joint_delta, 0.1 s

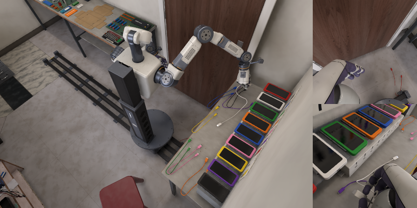R joints 132 12 132 89 -4 48 -43, 412 -647 955, 30 -32 -90, -95 -22 -24, 2, tips 18 33 107, 19 55 108, 7 45 64, -10 43 57, -21 41 52. L joints 14 27 -26 126 51 -96 53, 364 64 785, -50 -44 -74, -86 21 46, 96, tips 15 12 123, 21 -106 124, 4 -106 125, -13 -107 122, -28 -104 102. Torso joints 609. Base. Camera -589 -728 2104, 39 39 -84, 59 -80 -10

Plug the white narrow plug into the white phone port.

R496523492489537522541498t501503497i500497499m500500500r500500500l500500500 B500500500
